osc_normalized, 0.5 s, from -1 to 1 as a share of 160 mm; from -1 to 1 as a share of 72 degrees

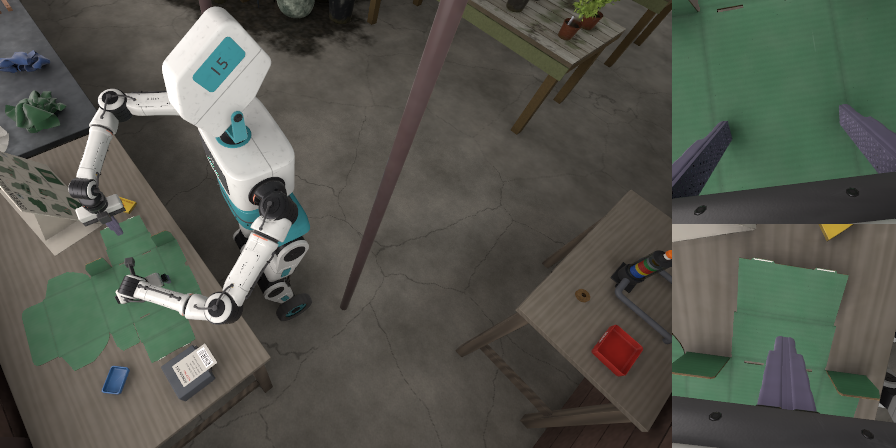R 511 -147 101, 0 0 -100, -100 -3 0, 0. L 501 79 18, 1 -37 -93, -100 -2 0, 126. Base. Camera 279 771 1329, -34 -39 -85, -85 52 10

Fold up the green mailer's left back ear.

[-0.010, 0.222, 0.066, 0.000, 0.000, 0.000, 1.00, 0.000, 0.000, 0.000, 0.000, 0.000, 0.000, -0.97, 0.000, -0.001, -0.001]
